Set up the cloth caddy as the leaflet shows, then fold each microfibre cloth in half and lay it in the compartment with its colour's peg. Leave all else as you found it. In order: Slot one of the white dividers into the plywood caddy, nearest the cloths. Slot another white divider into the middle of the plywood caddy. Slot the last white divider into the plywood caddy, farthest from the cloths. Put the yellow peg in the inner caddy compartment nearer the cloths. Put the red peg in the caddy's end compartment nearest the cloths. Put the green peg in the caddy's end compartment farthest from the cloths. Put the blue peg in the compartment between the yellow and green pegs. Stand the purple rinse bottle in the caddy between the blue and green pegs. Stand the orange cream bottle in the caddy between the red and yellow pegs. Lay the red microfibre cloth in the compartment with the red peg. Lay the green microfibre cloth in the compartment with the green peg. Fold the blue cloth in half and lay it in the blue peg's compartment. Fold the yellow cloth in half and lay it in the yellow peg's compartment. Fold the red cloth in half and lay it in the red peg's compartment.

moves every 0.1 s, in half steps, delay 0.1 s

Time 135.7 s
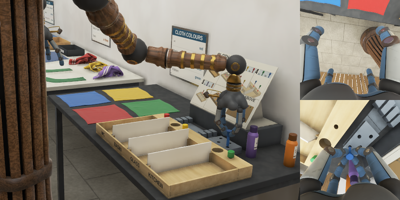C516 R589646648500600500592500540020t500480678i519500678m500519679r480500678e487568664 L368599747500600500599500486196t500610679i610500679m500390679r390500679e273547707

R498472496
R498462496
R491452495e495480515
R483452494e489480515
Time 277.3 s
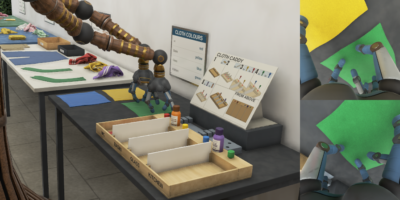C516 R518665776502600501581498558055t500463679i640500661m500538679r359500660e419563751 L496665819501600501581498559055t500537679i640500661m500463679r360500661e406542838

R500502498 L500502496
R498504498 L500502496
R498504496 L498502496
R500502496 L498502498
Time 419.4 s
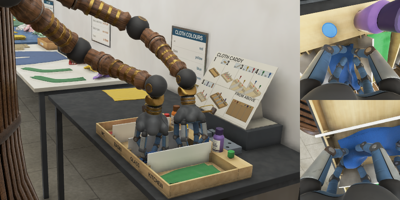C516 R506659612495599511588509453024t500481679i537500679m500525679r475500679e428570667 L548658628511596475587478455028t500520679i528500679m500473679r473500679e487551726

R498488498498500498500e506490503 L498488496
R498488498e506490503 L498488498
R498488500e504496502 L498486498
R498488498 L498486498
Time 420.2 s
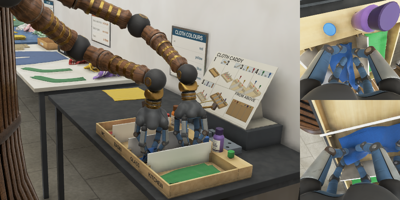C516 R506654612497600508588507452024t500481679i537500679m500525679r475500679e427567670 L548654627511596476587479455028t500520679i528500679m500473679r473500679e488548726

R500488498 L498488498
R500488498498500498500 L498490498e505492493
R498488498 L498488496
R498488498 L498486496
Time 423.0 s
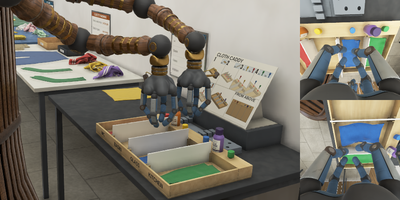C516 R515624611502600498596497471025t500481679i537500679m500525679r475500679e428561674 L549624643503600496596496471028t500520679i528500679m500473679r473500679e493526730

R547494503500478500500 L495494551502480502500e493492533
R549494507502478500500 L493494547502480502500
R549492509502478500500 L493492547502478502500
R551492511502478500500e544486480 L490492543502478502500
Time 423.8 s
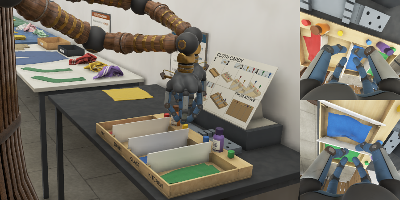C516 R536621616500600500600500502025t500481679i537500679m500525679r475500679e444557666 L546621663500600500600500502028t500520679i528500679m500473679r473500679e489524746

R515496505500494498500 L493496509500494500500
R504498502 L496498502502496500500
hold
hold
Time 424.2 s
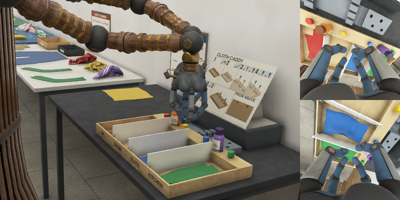C516 R541621617500600500600500508025t500481679i537500679m500525679r475500679e447556664 L545621665500600500600500508028t500520679i528500679m500473679r473500679e488524749

hold
Rt500493499i507500500m500506500r494500500
R498498498i513500503
Rt500493499i513500503r487500504
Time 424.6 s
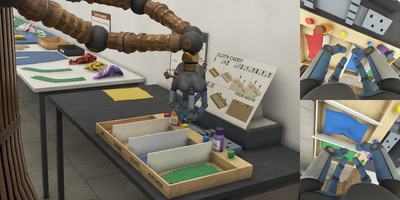C516 R541621617500600500600500508026t500480679i538500679m500525679r475500679e447556664 L545621665500600500600500508028t500520679i528500679m500473679r473500679e488524748

Rt500492499i513500503m500506499r487500504
Rt500490500i513500502m500506499r487500504
Rt500489500i513500502r487500503
Rt500486502i513500501m500507501r487500503
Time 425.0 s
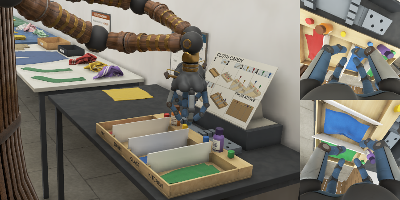C516 R541621617500600500600500508047t500467677i556500683m500534678r459500683e447556664 L545621665500600500600500508028t500520679i528500679m500473679r473500679e488524748

Ri514500501m500508501r486500502
Rt500494501i514500500m500508501r486500502
Ri514500500m500507500r486500501
Ri514500499m500504500r486500501
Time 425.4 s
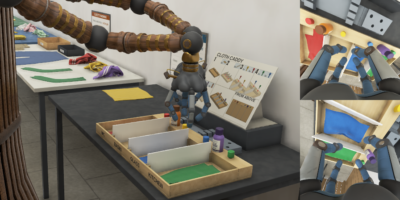C516 R541621617500600500600500508067t500455679i572500684m500542679r443500686e447556664 L545621665500600500600500508028t500520679i528500679m500473679r473500679e488524748

Ri514500499r486500500
Ri514500498r486500500 Lt500511499i507500499m500493499r493500499
Ri514500498r486500499 Lt500510498
Ri514500497r486500499 Lt500510498i517500505m500493499r483500505
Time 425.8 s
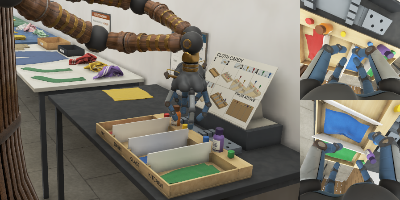C516 R541621617500600500600500508069t500455679i589500683m500545679r427500687e447556664 L545621665500600500600500508035t500525678i530500679m500470679r471500678e488524748

Ri514500497r486500498 Lt500515501i517500505m500491500r483500505
Ri514500496r486500498 Lt500515502i517500504m500490501r483500504
Ri513500496r486500497 Li518500503m500490501r482500503
Ri513500495r486500497 Li518500502r482500502
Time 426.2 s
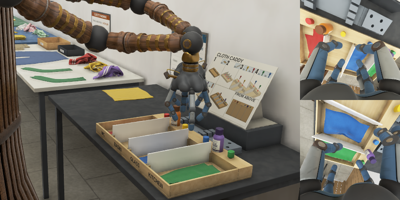C516 R541621617500600500600500508069t500455679i605500679m500545679r410500685e447556664 L545621665500600500600500508062t500542679i549500683m500460679r452500683e488524748

Ri513500495r486500496 Li518500502r482500502
Ri513500494r486500496 Li518500501r482500501
Ri513500494r486500495 Li518500500r482500500
Ri513500493r487500495 Li518500499r482500499
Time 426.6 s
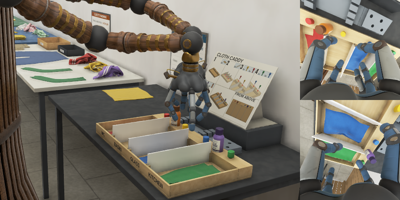C516 R541621617500600500600500508069t500456679i620500673m500545679r394500680e447556664 L545621665500600500600500508070t500544679i570500686m500455679r430500686e488524748

Ri512500493r488500495 Li518500498r482500498
Ri511500493r489500495 Li518500497r482500497
Ri509500493r491500495 Li518500496r482500496
Ri507500494r493500495 Li518500495r482500495 B499503501
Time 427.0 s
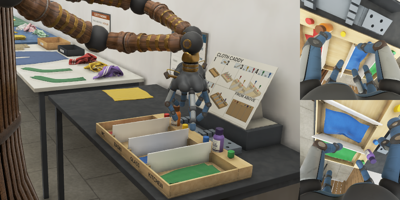C516 R541621617500600500600500508070t500455679i635500665m500545679r380500675e447556664 L545621665500600500600500508070t500544679i592500684m500455679r409500684e488524748

Rr493500495 Li518500494r482500495 B498508504
Rr492500495 Li518500494r482500494 B496515508
Rr491500494 Li517500493r483500493 B494521511
Ri502500499r491500494 Li517500492r483500492 B493526514
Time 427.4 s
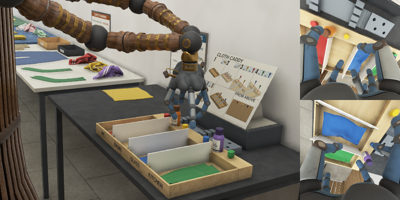C516 R541621622500600500600500509070t500455679i638500661m500545679r372500670e446556669 L544621670500600501600500509070t500544679i610500678m500455679r390500678e486524753

Rr492500494 Li514500492r485500492 B491531517
R498498500r493500494 Li513500492r486500492 B490536520
L496498500i511500492r489500492 B488541522
Li511500492r490500492 B487544524
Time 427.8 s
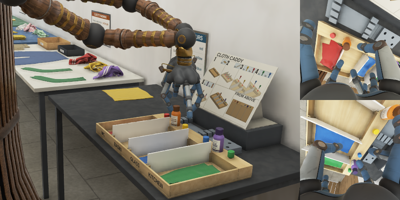C516 R537621649500600500599500515070t500455679i641500660m500545679r362500662e441556687 L538621698500600500599500515070t500544679i630500668m500455679r370500668e476524773

Li509500493r492500493 B486548526
B485551529
B484554530
Li501500499 B483557531
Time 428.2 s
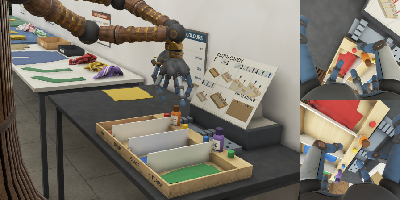C516 R530621686500600500597500523070t500455679i641500660m500545679r361500661e431556714 L526621734500600500597500523070t500544679i640500661m500455679r361500661e459524803

B482559532
B482559533
B482559533
B482559532
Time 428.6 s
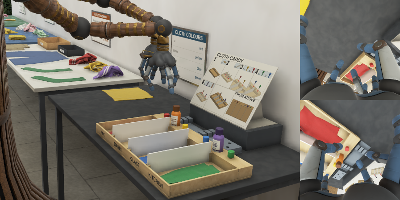C516 R519621724500600500595500532070t500455679i641500660m500545679r361500661e416556746 L511621772500600500595500532070t500544679i640500661m500455679r361500661e435524838

B483558532
B483557532
B483556531
B484553529
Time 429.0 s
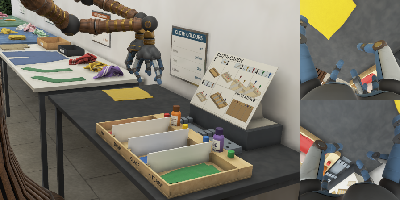C516 R502621765501600500591500541070t500455679i641500660m500545679r361500661e398556777 L490621812500600500591500541070t500544679i640500661m500455679r361500661e408524870

B486550527
L500498496500500500500 B487546525
B488543523
B489538521
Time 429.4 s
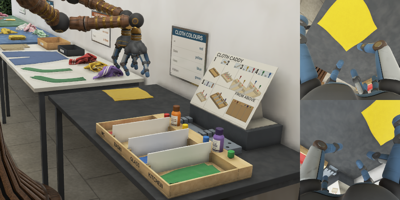C516 R483621802501600500587500550070t500455679i641500660m500545679r361500661e380556802 L466621848500600500587500550070t500544679i640500661m500455679r361500661e382524896

B490533519
B492528516
B494523513
B495518510
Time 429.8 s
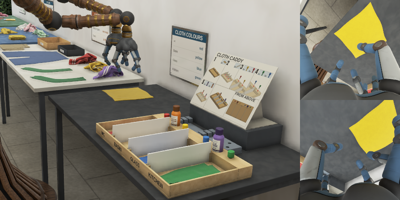C516 R470621823501600500584500554070t500455679i641500660m500545679r361500661e366556818 L451621867500600500584500554070t500544679i640500661m500455679r361500661e363524912

B496512506
B498506503
hold
hold
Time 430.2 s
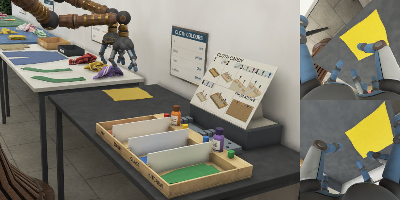C516 R466621829501600500583500556070t500455679i641500660m500545679r361500661e361556823 L446621873500600500583500556070t500544679i640500661m500455679r361500661e355524917

L500498496
hold
hold
hold
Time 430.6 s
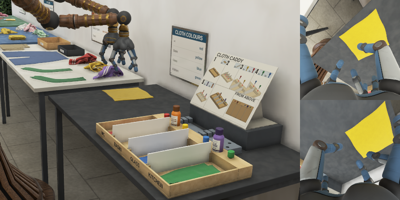C516 R466621829500600500583500556070t500455679i641500660m500545679r361500661e361556823 L446621873500600500583500556070t500544679i640500661m500455679r361500661e355524917

hold
hold
R500500496
R502506500 L502504500
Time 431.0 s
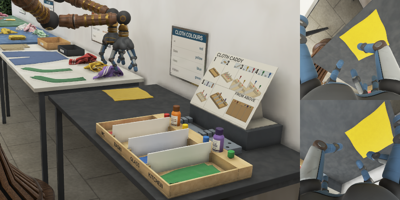C516 R466621829501600500583500556070t500455679i641500660m500545679r361500661e361556823 L446621873500600500583500556070t500544679i640500661m500455679r361500661e355524917

R504512502500500502500 L504510504
R511524505 L509522507
R517536510 L515536511
R521546514 L521546514
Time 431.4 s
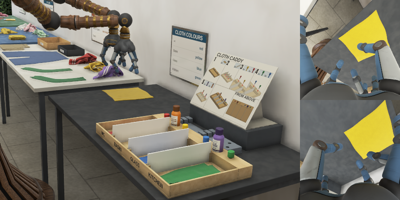C516 R468625830500600500583501556070t500455679i641500660m500545679r361500661e363557823 L448625875499600500583501556070t500544679i640500661m500455679r361500661e356526916

R524550516 L523550514
R524552516e535506489 L524552516e522528474
R522552516 L522552516
R522550518 L524550516502500498500
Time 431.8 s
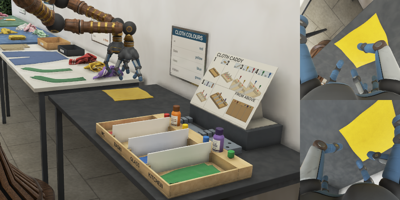C516 R473636834499600499583501556070t500455679i641500660m500545679r361500661e369559820 L452636878499600499583501556070t500544679i640500661m500455679r361500661e359532912

R522550516 L522550516
R523552514 L522552516
R521554514 L522554516
R517554510e542506480 L519554510e524532457
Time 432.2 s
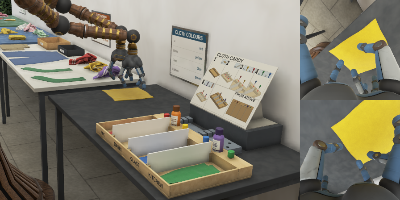C516 R479649839499600499583501556070t500455679i641500660m500545679r361500661e377562816 L458649883499600500583501556070t500544679i640500661m500455679r361500661e363540906

R513556507 L513554507e522530458
R508552503 L506550503e518532462
R502544500 L502544500
R500530498 L500530500
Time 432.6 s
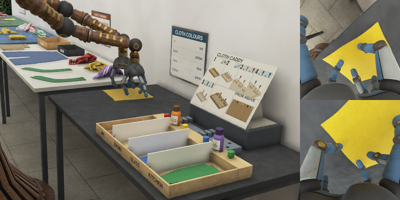C516 R481661841499600499583501556070t500455679i641500660m500545679r361500661e384564812 L461660885499600499583501556070t500544679i640500661m500455679r361500661e367546898

R500516500 L500518498
R500506498
hold
hold
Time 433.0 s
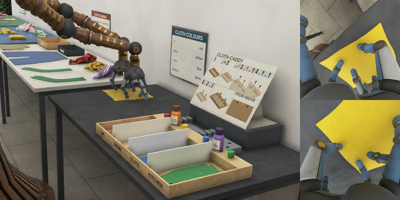C516 R482666841500600500583500556070t500455679i641500660m500545679r361500661e386566810 L462665885500600500583500556070t500544679i640500661m500455679r361500661e367550895

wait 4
R498496496 L498496498
hold
hold
hold
R500500498 L498500496
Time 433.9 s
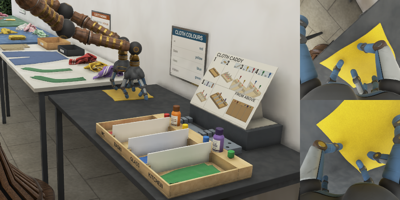C516 R482665841500600500583500556070t500455679i641500660m500545679r361500661e385566811 L462665885500600500583500556070t500544679i640500661m500455679r361500661e367549896

R500502498502498498500 L498502496
R498504496 L498502496
R498504496 L496502496
R498504498502500498500 L496504496502500498500
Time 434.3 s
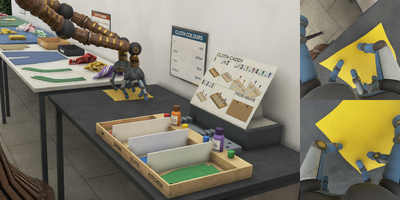C516 R482666841501600501583499556070t500455679i641500660m500545679r361500661e385566810 L462666885500600500583500556070t500544679i640500661m500455679r361500661e367550895

R498504498
L498500498
hold
hold
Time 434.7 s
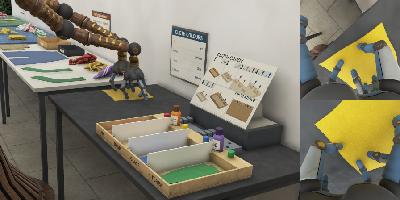C516 R482667841501600501583499556069t500456678i641500660m500545679r361500661e384567810 L461667885501600501583499556070t500544679i640500661m500455679r361500661e367550896

hold
Lm499500500
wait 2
Rt500510501 Lm498499500
hold
Rt500511500
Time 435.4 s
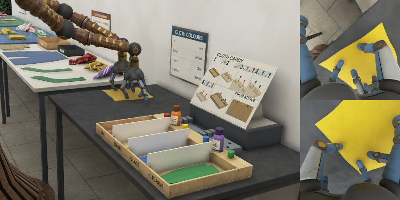C516 R482667841501600501583499556069t500456679i641500660m500545679r361500661e385567810 L461667885501600501583499556069t500544679i640500661m500455679r361500661e367550895

Lm501500500
Rt500508498
hold
hold
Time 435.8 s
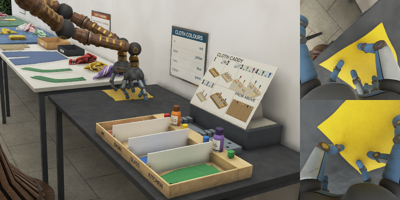C516 R481666841500600500583500556063t500462680i641500660m500545679r361500661e385566810 L461667885501600501583499556069t500544679i640500661m499455679r361500661e367550895

Lm502500501
hold
hold
Lm501507501
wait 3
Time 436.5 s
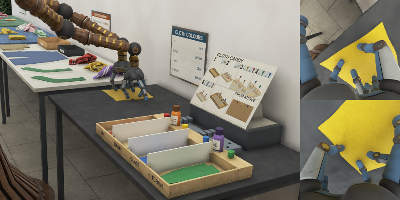C516 R481666841500600500583499556062t500463680i641500660m500545679r361500661e385567810 L461666885500600500583500556068t500544679i640500661m500457680r361500661e367550895

hold
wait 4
L500500498500500500500m501505500
hold
L500498498m501503500
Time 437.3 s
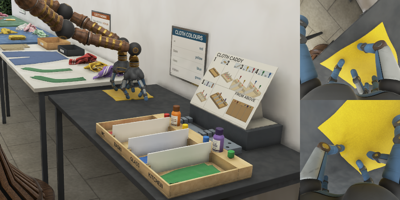C516 R481666841500600500583499556061t500464680i641500660m500545679r361500661e385567810 L461666885500600500583500556066t500544679i640500661m500459681r361500661e367550895

hold
Lm501503500
hold
Lm501503500
hold
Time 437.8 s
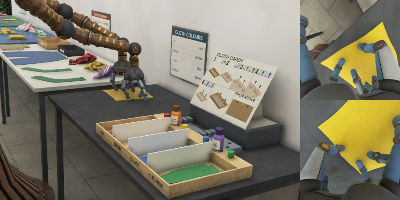C516 R481666841500600500583499556061t500464680i641500660m500545679r361500661e385567810 L461666885500600500583500556062t500544679i640500661m501463681r361500661e367550895

hold
Lm500511498
L500500498m499513497
Lm498514495
Lm499503498
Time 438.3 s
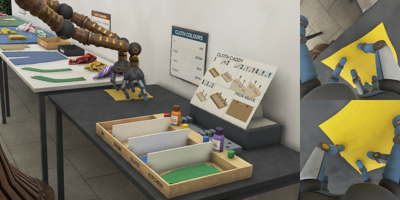C516 R481666841500600500583499556061t500464680i641500660m500545679r361500661e385567810 L461666885500600500583500556054t500544679i640500661m500470680r361500661e367550895

Lm500497500
hold
Lm501496501
hold
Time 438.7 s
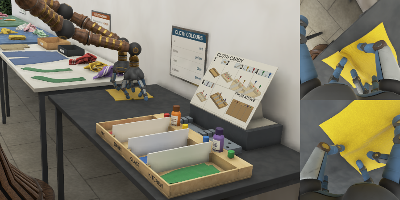C516 R481666841500600500583499556061t500464680i641500660m500545679r361500661e385567810 L461666885500600500583500556053t500544679i640500661m500472678r361500661e367550895

hold
Rt500508501 Lm500499500
hold
R502504498t500508501
Rt500512498
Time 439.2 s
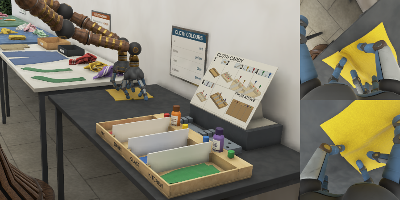C516 R481666841500600500583500556060t500465682i641500660m500545679r361500661e385566810 L461666885500600500583500556054t500544679i640500661m500471679r361500661e367550895

Rt500514497
Rt500515496
hold
hold
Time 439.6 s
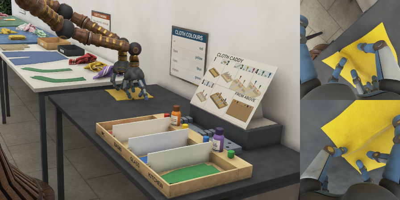C516 R481666841500600500583500556050t500475681i641500660m500545679r361500661e385566810 L461667885500600500583500556054t500544679i640500661m500470679r361500661e367550895

hold
hold
hold
Lm500507500
hold
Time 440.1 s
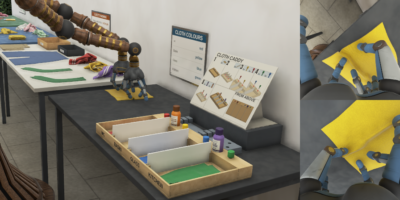C516 R482666841501600501583499556046t500479679i641500660m500545679r361500661e385567810 L461666885500600500583500556054t500544679i640500661m500470679r361500661e367550895

Lm500507500
Lm500506500
hold
hold
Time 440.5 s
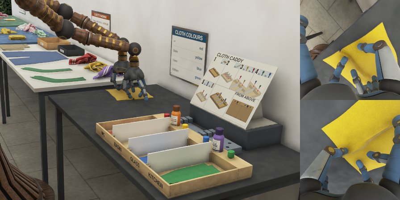C516 R482666841501600501583499556046t500479679i641500660m500545679r361500661e385567810 L461666885500600500583500556048t500544679i640500661m500477679r361500661e367550895

hold
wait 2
Rt500508500
hold
Rt500508500
